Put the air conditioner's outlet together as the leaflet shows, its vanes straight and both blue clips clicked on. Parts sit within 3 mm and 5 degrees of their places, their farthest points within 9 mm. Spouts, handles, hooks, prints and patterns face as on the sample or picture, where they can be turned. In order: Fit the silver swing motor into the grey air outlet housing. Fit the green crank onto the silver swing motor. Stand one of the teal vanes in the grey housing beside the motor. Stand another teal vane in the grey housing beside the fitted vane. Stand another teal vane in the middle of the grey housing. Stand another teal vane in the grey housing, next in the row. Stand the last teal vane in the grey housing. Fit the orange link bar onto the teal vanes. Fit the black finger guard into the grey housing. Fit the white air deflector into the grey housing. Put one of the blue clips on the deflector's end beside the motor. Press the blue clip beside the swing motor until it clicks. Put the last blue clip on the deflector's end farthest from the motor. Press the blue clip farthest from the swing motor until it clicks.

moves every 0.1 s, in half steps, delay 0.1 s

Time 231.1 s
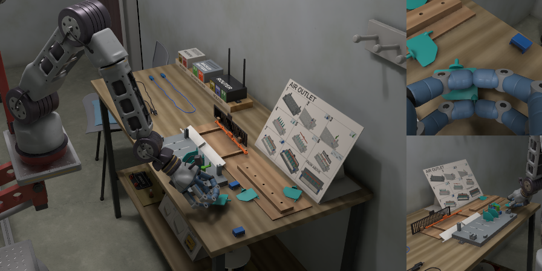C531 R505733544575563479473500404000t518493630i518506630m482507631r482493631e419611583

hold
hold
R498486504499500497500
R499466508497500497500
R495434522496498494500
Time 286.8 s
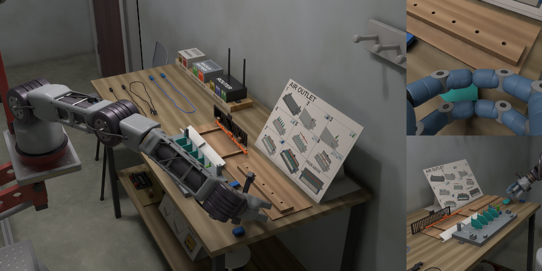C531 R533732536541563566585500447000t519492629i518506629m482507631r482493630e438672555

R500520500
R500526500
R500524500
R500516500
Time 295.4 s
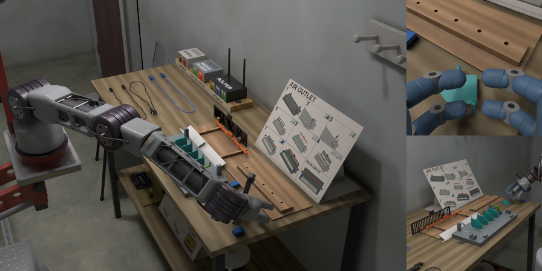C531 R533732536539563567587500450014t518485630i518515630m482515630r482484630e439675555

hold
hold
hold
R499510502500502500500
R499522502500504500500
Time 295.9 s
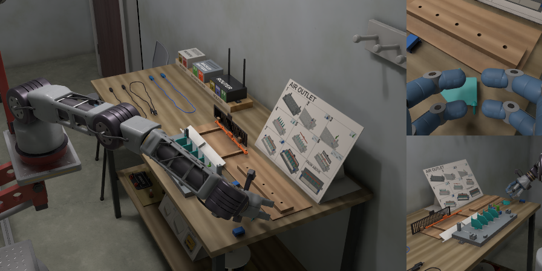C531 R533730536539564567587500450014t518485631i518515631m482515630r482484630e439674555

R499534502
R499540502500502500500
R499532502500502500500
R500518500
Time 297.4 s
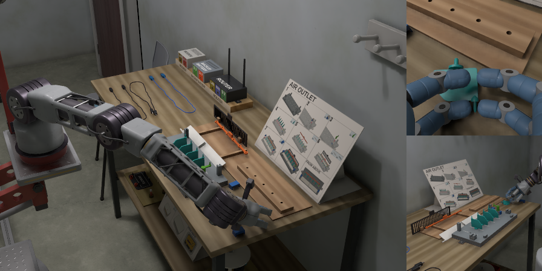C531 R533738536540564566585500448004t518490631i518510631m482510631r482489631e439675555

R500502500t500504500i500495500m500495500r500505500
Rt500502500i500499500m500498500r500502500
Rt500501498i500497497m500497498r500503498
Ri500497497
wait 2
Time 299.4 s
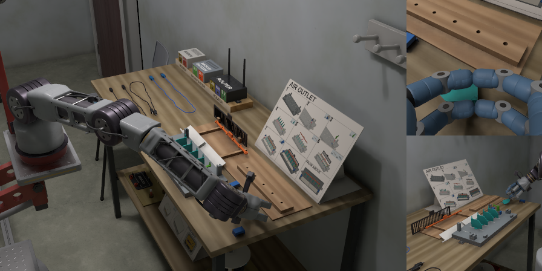C531 R533732536540563566585500448000t518493630i518506630m482507630r482493631e438671555

R500512500
R500520500
R500524500
R500522500
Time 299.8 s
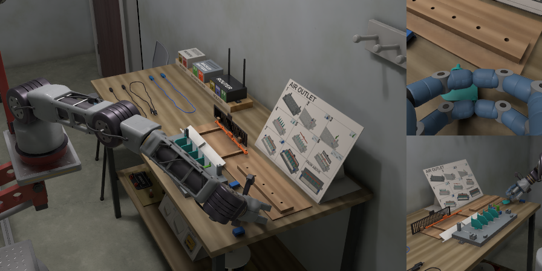C531 R533735536540563566585500448000t518493630i518506630m482507630r482493631e439673555

R500516500
hold
hold
hold
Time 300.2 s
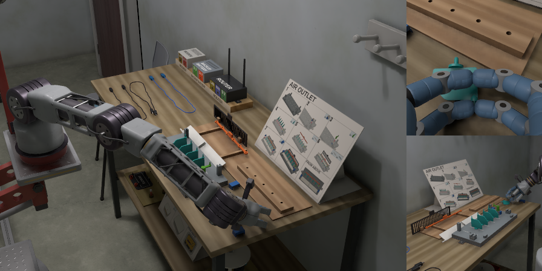C531 R533738536540563566585500448000t518493630i518506630m482507630r482492631e439675555

Ri500498499
Rt500498500i500501500m500501499r500500499
Rt500494501i500507501m500505500r500495500
Rt500492500i500510500m500508500r500492500
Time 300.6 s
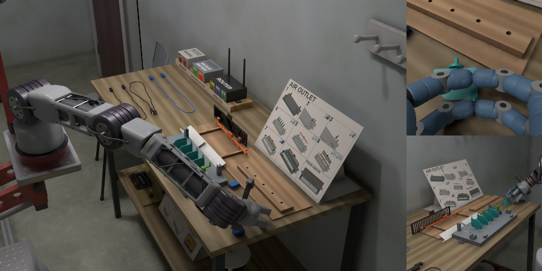C531 R533738536540563566585500448000t518492630i518506630m482508630r482492630e439675555

Rm500508501
Rt500496500i500505500
hold
Rr500499500
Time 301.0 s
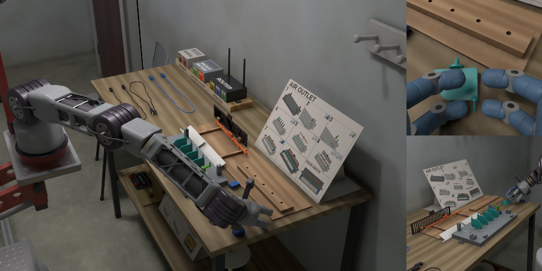C531 R533738536540563566585500448015t518484630i518515630m482516631r482485631e439675555

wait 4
R500488500
R500476500t500501500m500499500r500501500
R500462500
R498464499t500501500
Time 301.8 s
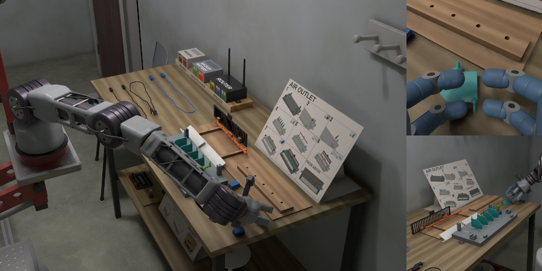C531 R533735536540563566585500448015t518484631i518515630m482516631r482485631e439673555

R499472497t500501500
hold
hold
hold
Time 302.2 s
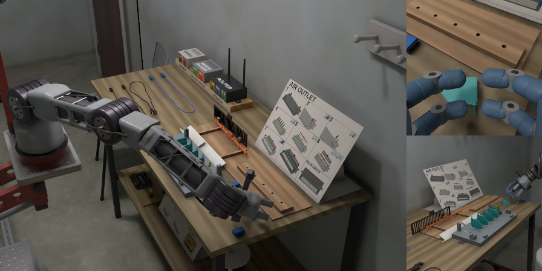C531 R533730536540563566585500448014t518485630i518515630m482515631r482485630e438670555

R501510503
R501522503
R501536503500502500500
R500540500
R500530500
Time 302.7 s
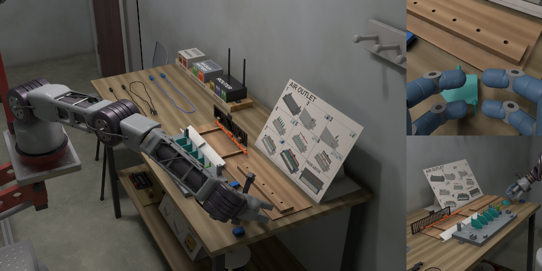C531 R533734536541563566585500447014t518485630i518515630m482515631r482485630e439672555

R500516500
R500506500
hold
hold
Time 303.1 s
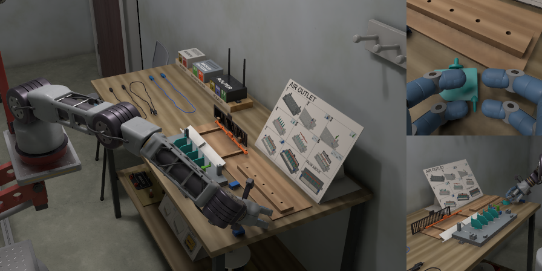C531 R533738536541563566585500447014t518485630i518515630m482515630r482485630e439674555

R500502500
R501500503
hold
R502502501
R500502500
Rt500503500i500497500m500497500r500503500
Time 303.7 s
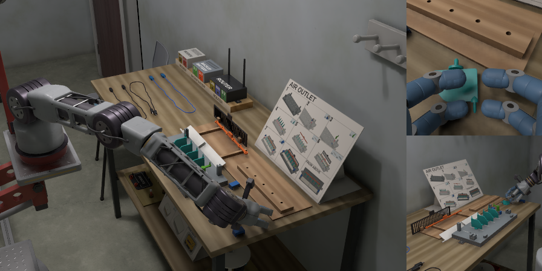C531 R534738536541564565585500447014t518485630i518515630m482515630r482485630e439674555

Rt500505500i500495500m500495500r500505500
hold
R500502500t500504500i500495500m500495500r500505500
Rt500503500i500495500m500495500r500505500
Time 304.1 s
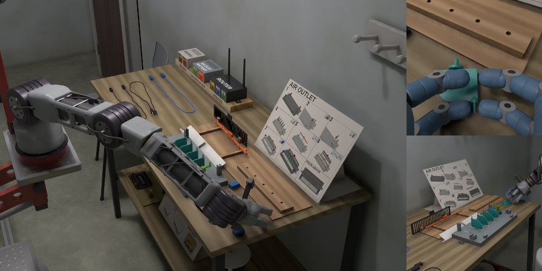C531 R533738536541564565585500447006t518489630i518512630m482511630r482489630e439673555

Rt500503500i500495500
Rt500504500i500495500m500495500r500505500
Rt500504500m500500501r500501500
Rt500500499i500498499m500498499r500503499
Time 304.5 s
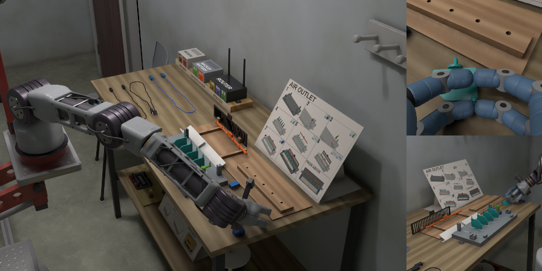C531 R533738536541564565585500447000t518493631i518507631m482507631r482493631e439674555

Rt500500498i500498498m500497498r500503498
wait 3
R500500500
R500496500
R500484500
R500472500
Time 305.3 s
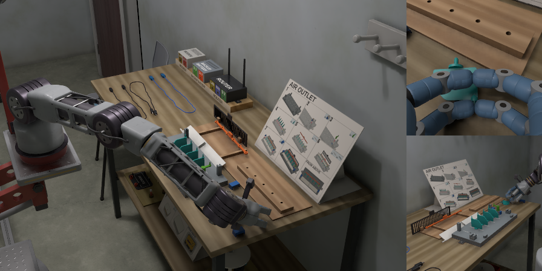C531 R533738536541564566585500447000t518492630i518506630m482507631r482493631e439673555

R500470500
R500478500
R500488500
hold
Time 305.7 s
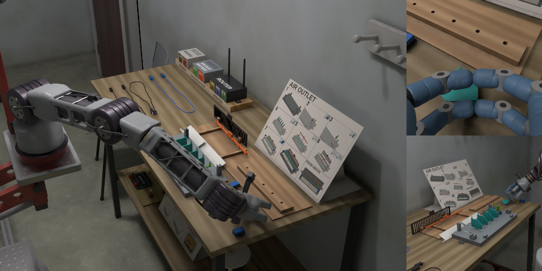C531 R533733536541564565585500447000t518492630i518506630m482507631r482493631e438670555

hold
hold
R500506500
R500512500
R500520500
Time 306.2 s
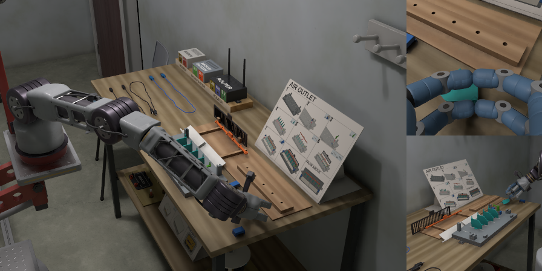C531 R533733536541563566585500447000t518492630i518506630m482507631r482493631e438670555

R500524500
R500524500
R502516501
hold
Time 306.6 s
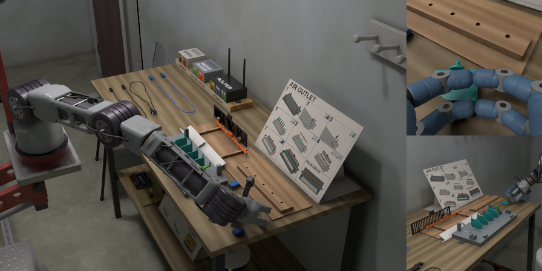C531 R533737536541563566585500447000t518492630i518506630m482507631r482493631e439673555

R500502500
R500502500
hold
R500502500
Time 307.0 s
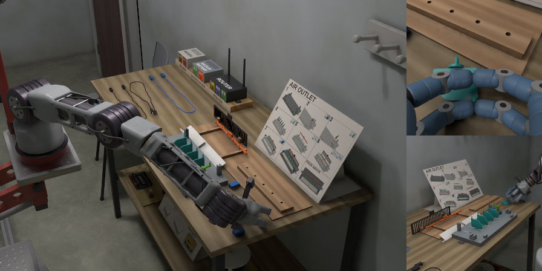C531 R534738536541563566585500447000t518492630i518506630m482507631r482493631e439673555

hold
Rt500498500i500502500m500500499r500500499
Rt500494501i500507501m500505500r500495500
Rt500492501i500510500m500508500r500492500
